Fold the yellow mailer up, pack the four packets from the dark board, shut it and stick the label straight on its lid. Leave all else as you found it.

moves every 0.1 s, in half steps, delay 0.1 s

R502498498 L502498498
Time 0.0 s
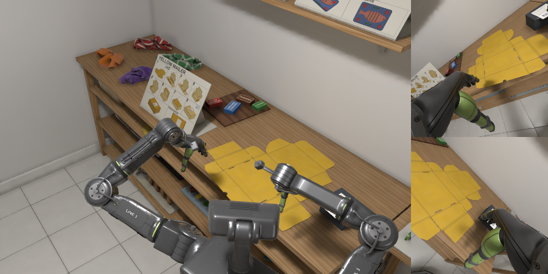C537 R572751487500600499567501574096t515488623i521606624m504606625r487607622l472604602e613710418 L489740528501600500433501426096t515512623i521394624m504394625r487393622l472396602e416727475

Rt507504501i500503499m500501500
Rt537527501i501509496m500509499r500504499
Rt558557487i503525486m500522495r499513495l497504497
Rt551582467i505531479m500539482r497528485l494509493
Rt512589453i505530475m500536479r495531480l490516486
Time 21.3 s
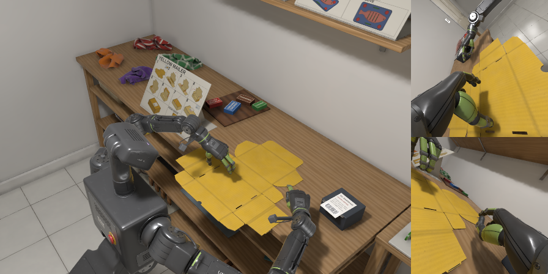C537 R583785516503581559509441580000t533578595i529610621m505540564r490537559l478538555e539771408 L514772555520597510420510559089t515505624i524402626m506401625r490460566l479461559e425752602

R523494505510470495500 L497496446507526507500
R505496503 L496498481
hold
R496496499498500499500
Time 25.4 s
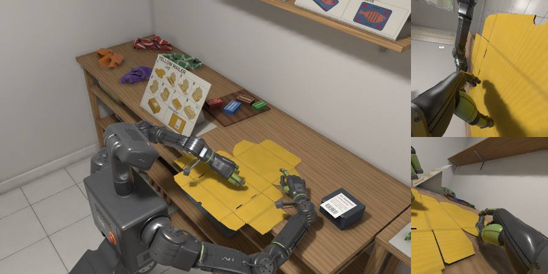C537 R580792547478571567511434574000t533578595i529610621m505540564r490537559l478538555e542780441 L528784552552577537437505578089t515505624i524401626m506401625r490460566l479461559e430760599

L499526502
L500524500
L499522502
Lt502499501i503500500
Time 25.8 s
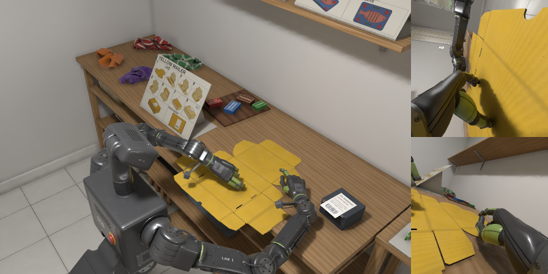C537 R580791547478571567511434574000t533578595i529610621m505540564r490537559l478538555e542780441 L528788552554576537438506578089t512506624i521402625m506401625r490460566l479461559e429764599

Lt504499501i503500500
Li504500500
Lt505499501
Lt506498501i505500500
R502500501 Lt507498501
R503500502 Li506500500
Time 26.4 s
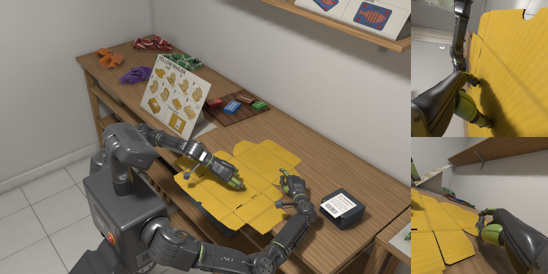C537 R580791547478571567511434574000t533578595i529610621m505540564r490537559l478538555e542780442 L528788552554576537438506578089t512506624i521402625m506401625r490460566l479461559e429764599

Lt507498500
Lt508498500i506500500
R500500500 L501520503i507500500
Li507501501
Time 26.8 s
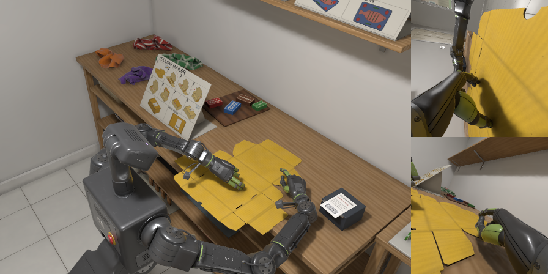C537 R580791547478571567511434574000t533578595i529610621m505540564r490537559l478538555e542780442 L528788552554576537438506578090t513506624i522401625m506401625r490460566l479461559e429764599

R507500478499502497500 L501506503t508497501
R519500438497506493500 L501480503t508497501
R527500408497510491500 L488464490493500514500
R526498398497512491500 L465462470479498532500t500500501i500501500
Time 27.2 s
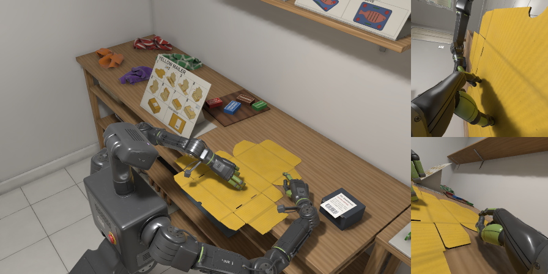C537 R584792539482573567511434575000t533578595i529610621m505540564r490537559l478538555e542781437 L528786553552577536437505578087t520504625i528402626m506401625r490460566l479461559e430762599

R517496423497508491500e494490436 L448470459469496544500t495501500i496500500
R507496464 L445480457465496546500i495500500
L450500463473496535500t496501499
L461530472
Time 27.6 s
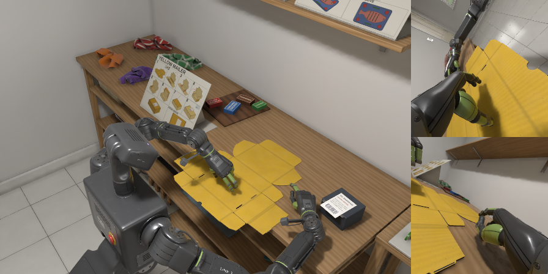C537 R587792525489574566511435575000t533578595i529610621m505540564r490537559l478538555e540780423 L516782542523596517434502575088t516504625i524402626m506401625r490460566l479461559e433755599

L473540480
L485532490
L495522497
L499520502
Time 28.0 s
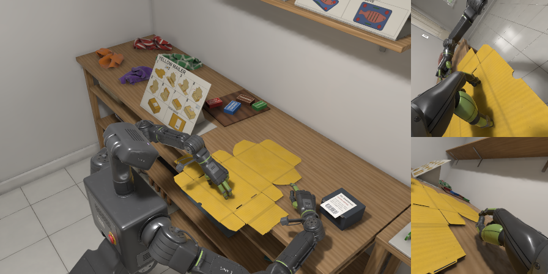C537 R587792526489574566511435575000t533578595i529610621m505540564r490537559l478538555e540780423 L512789540521596516434502575088t515505624i523402626m506401625r490460566l479461559e432759599

L499516502i501499499
L497510501
L497506501501500503500
hold
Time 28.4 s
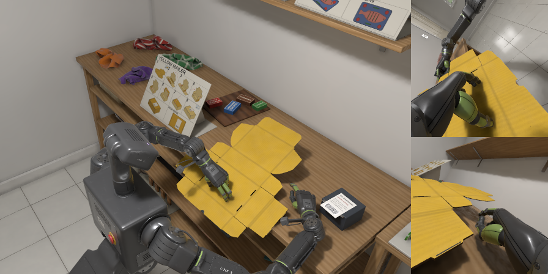C537 R587792526489574566511435575000t533578595i529610621m505540564r490537559l478538555e541780423 L512791540522596516434503575089t515505624i524401625m506401625r490460566l479461559e431761599

L499502502
hold
Li500500501m501501501
hold
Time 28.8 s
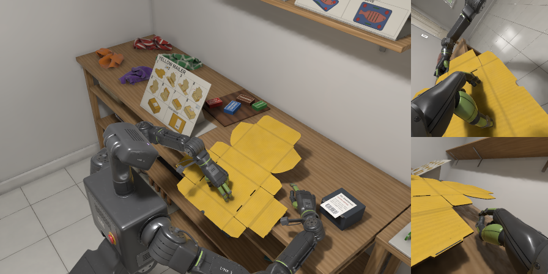C537 R587792526489574566511435575000t533578595i529610621m505540564r490537559l478538555e541780423 L512791540521596515434503575089t515505624i524401625m506401625r490460566l479461559e431761599

hold
hold
hold
R488498530501496503500
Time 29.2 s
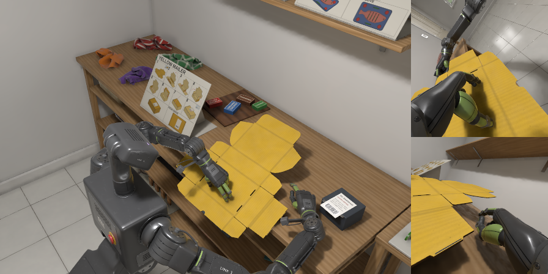C537 R587792526489574566511435575000t533578595i529610621m505540564r490537559l478538555e541780423 L512791540521596515434503575089t515505624i524401626m506401625r490460566l479461559e431761599

R481500559503494507500
R477502571503492507500
R478502570503492507500
R477500568503492507500
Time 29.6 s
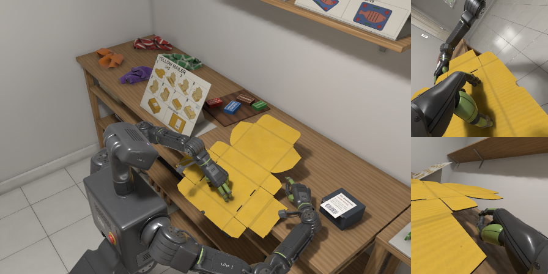C537 R583793540481572567511434574000t533578595i529610621m505540564r490537559l478538555e541781436 L512791540521596515434503575089t515505624i524401626m507401625r490460566l479461559e431761599

R477500564503492507500 L497500501
R485494541 L497492501
R494488513 L501482503503500499500
R498488499500500500500 L512464510512500486500m500502500
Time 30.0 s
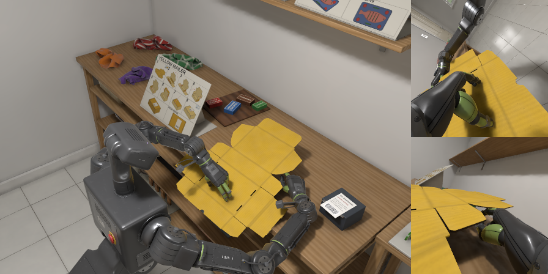C537 R580792549477571567510434574000t533578595i529610622m505540564r490537559l478538555e541781444 L512790540521596516434502575089t515505624i524401626m507401626r490460566l479461559e432760599

L525450521520502473500m500500499e496472507
Re503494499 L534460532522502469500
L539478535522502469500
L543486537524502470500
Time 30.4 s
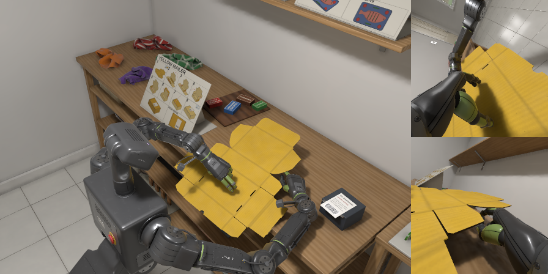C537 R580792548476571567510433574000t533578595i529610622m505540564r490537559l478538555e542780444 L519782546538588528435504576089t515505624i524401626m507402625r490460566l479461559e431756600

L541490536523502472500
L525502524514500483500
L508516510
L501522503
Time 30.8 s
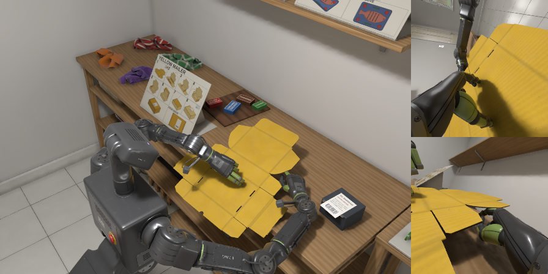C537 R580792549477571567510434574000t533578595i529610622m505540564r490537559l478538555e542780444 L527781552551577538436504577089t515505624i524401626m507402625r490460566l479461559e430758600

L500524500
L499526502
Ri500501499 L499530502i501500499
L501534503
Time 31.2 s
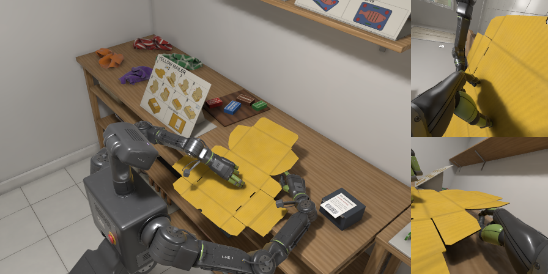C537 R580792548477571567510434574000t533578595i529609622m505540564r490537559l478538555e542780444 L527785553553576538436506577088t514505624i522401626m507402625r490460566l479461559e430761600

L501536503i503500499
L499530502t503499501
hold
L498518503t505498501i504500501
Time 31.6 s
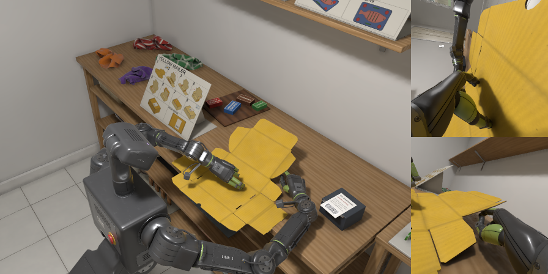C537 R580792548476571567510434574000t533578595i528608622m505540564r490537559l478538555e542780444 L528788552553576538436506577089t512506624i520401624m507402625r490460566l479461559e429763599

Ri501503499 Li505500501
Lt506498500
R496494502i501503499 Lt507499501i506501501
R493488500i501503499 Lt507498501
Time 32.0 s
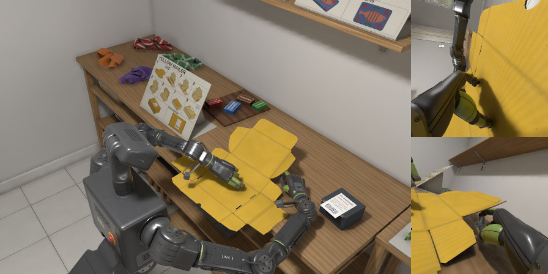C537 R580791548476571567510433574000t533578595i528610621m505540564r490537559l478538555e542780444 L528788553553576538436506577089t512506624i521401625m507402625r490460566l479461559e429763599

R486470493501494496500 Lt508498501i507501501
R478454486502490494500
R474448481501482491500 Li508501500
R472452477500474486500i502502499 Lt508498501
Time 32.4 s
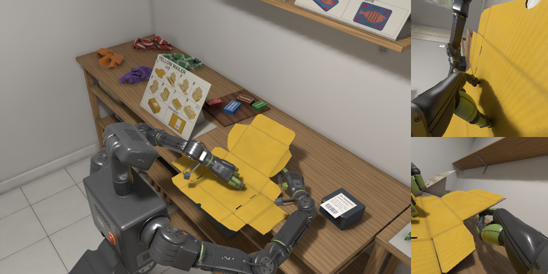C537 R576784546474571566502432574000t533578595i527610621m505540564r490537559l478538555e543778441 L528788553553575538436506577089t514506624i522402626m507402625r490460566l479461559e429763599

R469460475499468483500 Lt508498500
R466466475498464482500 Li507501500
R466474475494462480500i503501499 Li507501500
R465480477491460477500 Lt508497501i507501500
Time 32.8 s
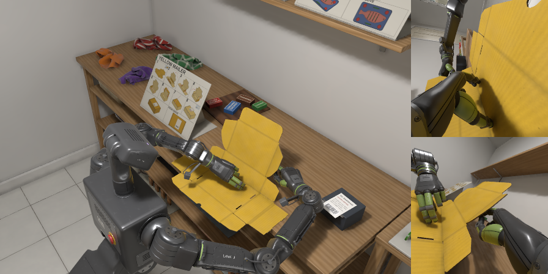C537 R571777540469574559479434572000t533578595i528611621m505540564r490537559l478538555e545774442 L528788553554575538436506577089t514506624i523401625m507402625r490460566l479461559e429763599

R463486476491460477500i503500500e510464518 Li507501500
R460492477490462479500e508466513
R459498478486468481500 Lt508497501
R463502480485474486500i502499500 Lt508497501
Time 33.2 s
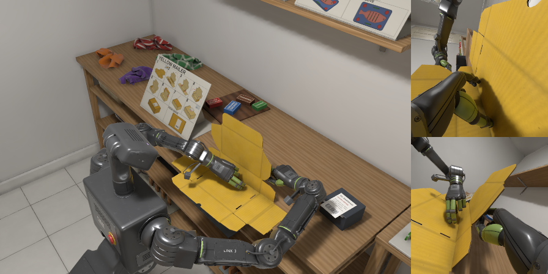C537 R563775535467583545451444566000t533578595i529612621m505540564r490537559l478538555e547767445 L528788553553575538436506577089t515505624i524401625m507402625r490460566l479461559e429763599

R467504481486482488500i502498500 Li507502501
R473504480488488490500i501498501 Lt508497501
R479504481489492491500
R483504486492494495500
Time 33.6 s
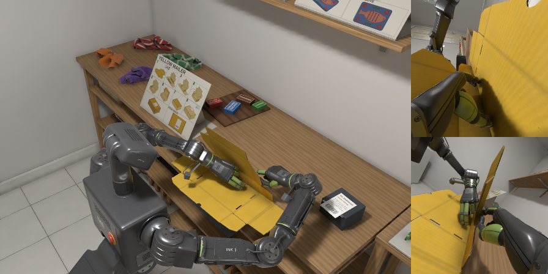C537 R557775530470589533439455565000t533578595i526612620m505540564r490537559l478538555e547764444 L528788553554575539436506577089t515505624i523401626m507402625r490460566l479461559e429763599

R486504493495494497500i504496501
R496504499i507496501 Li508502500l499500501
R521502509502498501500i508496501 Lt509496501
R550500518507502504500i509495502
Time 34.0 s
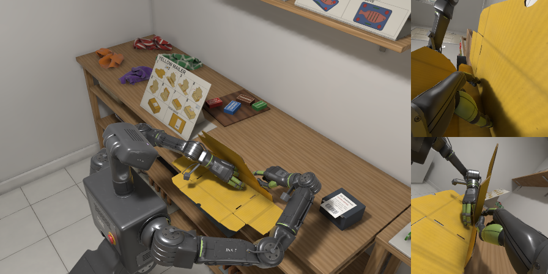C537 R557775529469590531438456565000t533578595i525613620m505540564r490537559l478538555e547764444 L528788553555574539436507577089t514505624i523401625m507402625r490460566l479461559e429763599

R575508513508514505500i506494502
R587524502508526505500 Lt508497500
R592548479509538504500
R586570463509548504500
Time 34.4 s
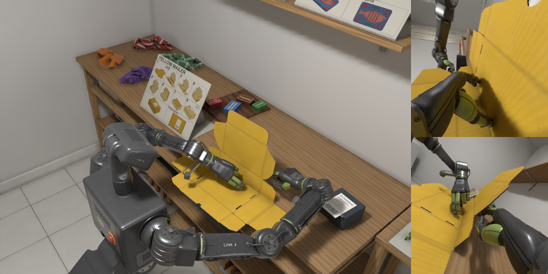C537 R573779531470586540449450570000t533578595i533607622m505540564r490537559l478538555e547762451 L528787553554575539436506577089t515505624i524401625m507402625r490460566l478461560e429763599

R556596458512548503500i498501500e488570409
R520606465514542504500i496503499 Lt508496501i506504501
R501572479509526504500i498502499
R500526493504510501500i497500500
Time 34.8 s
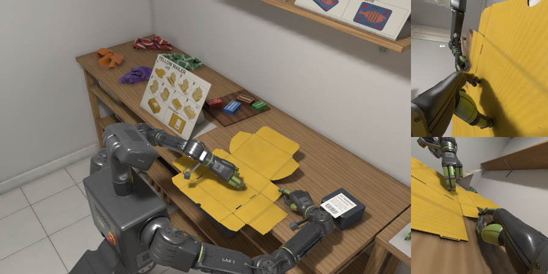C537 R583799524482582555475442578000t533578594i531611621m505540564r490537559l478538555e544775435 L528787553554575538436507577089t515505624i524401625m507402625r490460566l478461560e429763599

hold
hold
R497488498498508499500t500497503
R494472498496518499500t500497504i499499501
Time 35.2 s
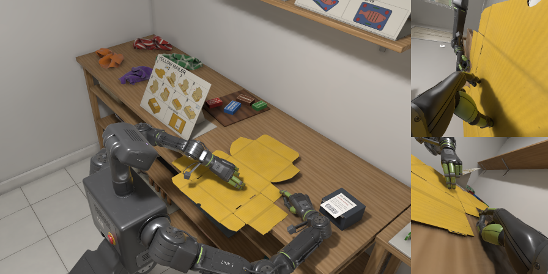C537 R583799524484581556477442578000t533580592i529610621m505540564r490537559l478538555e543778432 L528787553554575538436506577089t515505624i524401625m507402625r490460566l478461560e429763599

R497470508498530503500t500498502 Li506504500
R500484519497538508500t500500501
R502500525497532508500t500501499i501500500
R507506526498522506500 Li505504501
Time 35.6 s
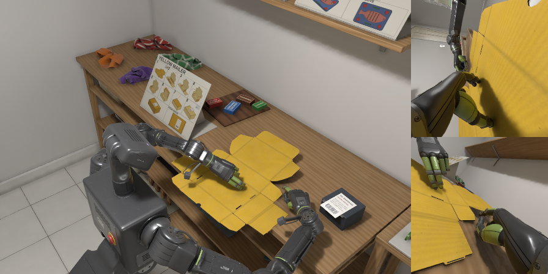C537 R583795526494582556497444582000t533577595i528610622m505540564r490537559l478538555e542777424 L528787553554575538436506577089t515506624i524401625m507402625r490460566l478461560e429763599

R505508518498512503500 Li505505501
Lt508495501
Li505505501
Lt508495502
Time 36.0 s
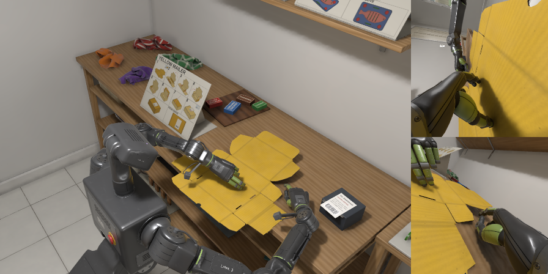C537 R584796529496583556505444583000t533578594i529610622m505540564r490537559l478538555e542777424 L528787553554575538436506577089t515506624i524401625m507402625r490460566l478461560e429763599

hold
Lt508494502
hold
R502500501 Li505505502
hold
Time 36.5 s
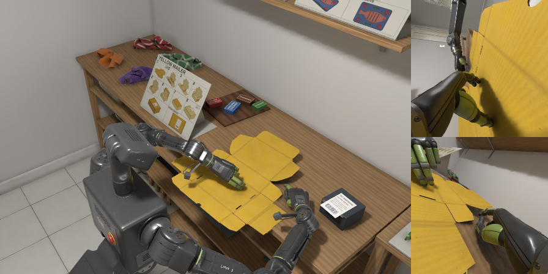C537 R584796529496583556505444583000t533578594i529610622m505540564r490537559l478538555e542777424 L528787553553575538436506577089t515505625i524401625m507402625r490460566l478461560e429763599

R499500502 Lt508495501
Lt505498501i503503501
Lt501495501i500503501m499503501r500500499l501500499
R501500510 Lt501491502i500505501m499505501r500500497l501500497
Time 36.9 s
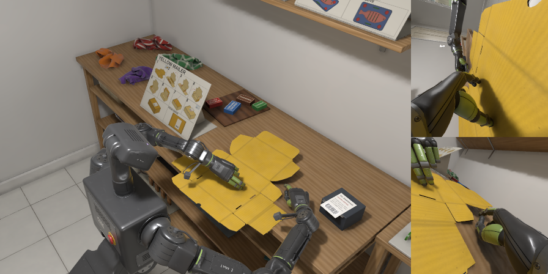C537 R584796529496583556505444583000t533578594i529610622m505540564r490537559l478538555e542777424 L528788553554575538436507577088t514505625i523402626m507402625r490460566l478461560e429763599

R500502529502496501500 Lt502485502i501507501m500508501
R500502543502494504500 Lt503483502i502508501m500507500r500500497l501500497
R501502546502494504500e507498548 Lt504486502r500500497l501500497
R498502544502494504500 Lt505493501i503507501m500500499r500500497
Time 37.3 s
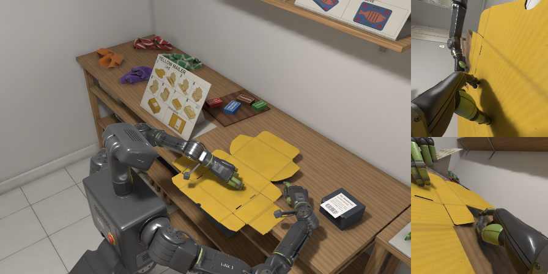C537 R584797535493582557503444582000t533578594i529610622m505540564r490537559l478538555e543778432 L528788552553576538437506577075t510496626i520402626m506410626r490460563l479461556e429763599

R492498542504494505500 Lt505499500i503505501m500496500r500500497l500500498
R486496543505494508500i500501499 Lt505503499i503503500m500495500r500500497l500500498
R483496541506496509500 Lt505504499i503502500m500495500r500499498l500499498
R481494540508496510500 Lt505505499i503501500l500499499
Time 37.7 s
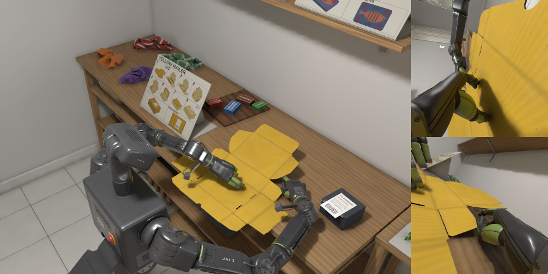C537 R582797545487580559502441581000t533578594i529609622m505540564r490537559l478538555e543779441 L528788552554576537437507577076t510495625i520403625m506406626r490460559l479461554e429763599

R479492536511498512500 Lt505506500m500497500r499498501l500499501
R477480528513500513500 Lt505506500i504500501r499499502l500500502
R482464512510500514500 Lt505506500r500500503l500500503
R486450500509496508500i499500500 Li504500500
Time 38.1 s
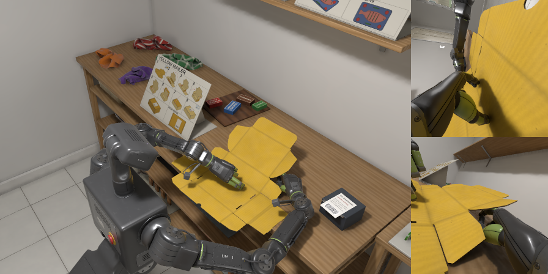C537 R578795551480574564506436576000t533578594i529610621m505540564r490537559l478538555e542781445 L528788552554576537437507577080t510498625i520402625m506403625r490459560l479460554e429763599

R482444491506490502500e509480487 Lt505504500m500499500r500501502l500501502
R478446483502484494500 Lt505504500r500500502
R475450476500474488500 Ll500500502
R475458476500468486500
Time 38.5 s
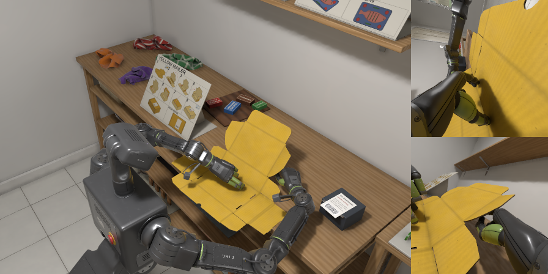C537 R574783550474571565502433574000t533578594i528610621m505540564r490537559l478538555e543777443 L528788553554576537437507577083t510500625i520402625m506402625r490460563l478461557e429763599

R473464475499462483500i501500500 Lt505503500r500500501
R478474479499468487500 Ll501500501
hold
R497496498499496497500
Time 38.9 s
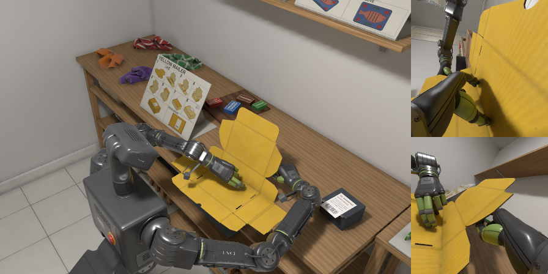C537 R568776544466574558477434571000t533578594i528610621m505540564r490537559l478538555e545772446 L528788553554576537437507577084t510501625i520402625m506402625r490459564l478460558e429763599

hold
R500498500500500500500
Lr500500501
Ri501500501
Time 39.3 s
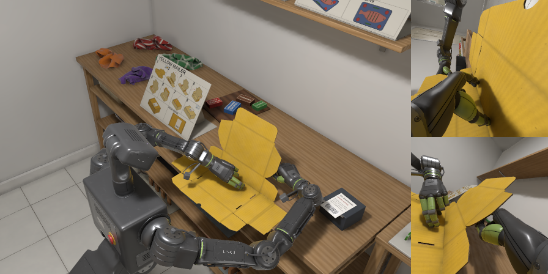C537 R568776544466574557476434571000t533578594i529610621m505540564r490537559l478538555e545771447 L528788553554576537437507577084t510501625i520402625m506402625r490459564l479460558e429763599

R492496495499492494500
R479488484495478485500
R469484475491468480500
R464486471493466478500i500498500
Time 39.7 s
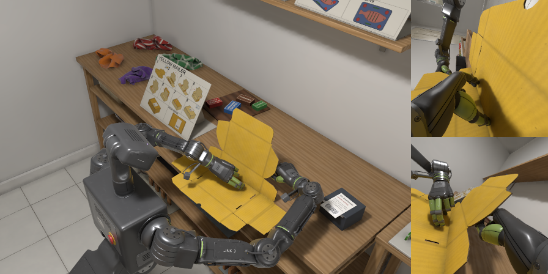C537 R566774542465578552464438569000t533578594i529610622m505540564r490537559l478538555e546770448 L528788553554576537437507577084t510501625i520402625m506402625r490459565l479460559e429763599

R463492473490468482500
R466498475487472484500i500501499
R468502479487478487500i500502499
R471504479488486490500e504488486
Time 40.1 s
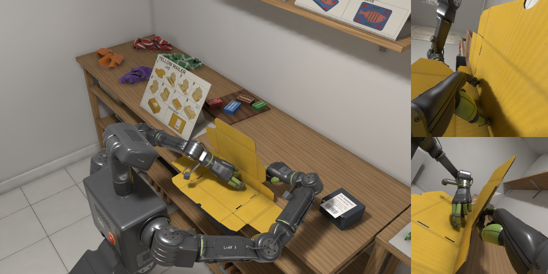C537 R558774535466586538442449563000t532578594i529609622m505540564r490537559l478538555e547765450 L528788553554576537437507577084t510501625i520402625m506402625r490459565l479460559e429763599

R477502480489490491500t501499501
R482502484491494492500
R486502488494496494500
hold
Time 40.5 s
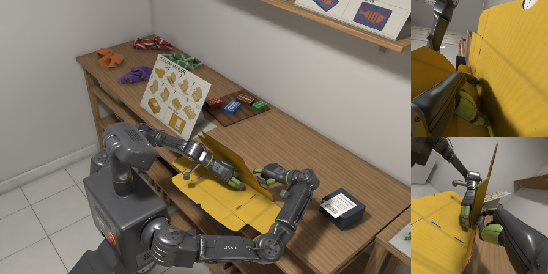C537 R554774531469590530435457563000t533578594i525611621m505540564r490537559l478538555e547763447 L528788552554575538437507577084t509501625i519402625m506402625r490459565l480460558e429763599

Ri504499500
hold
hold
R522498507503498502500i505499501
R548498515507502507500
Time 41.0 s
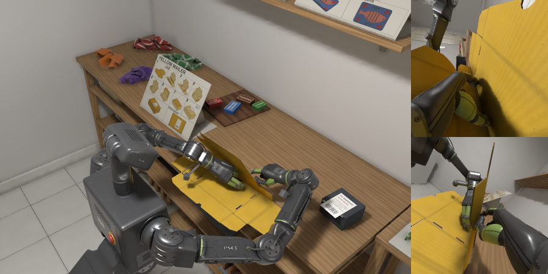C537 R556774532469590530435457563000t533578595i526612620m505540564r490537559l478538555e547762448 L528788552555575538437507577084t509501625i519402625m506402625r490459565l479460558e429764599

R569506514509516508500i506497501
R580520505508530505500
R591536481508544503500
R592550455506552502500
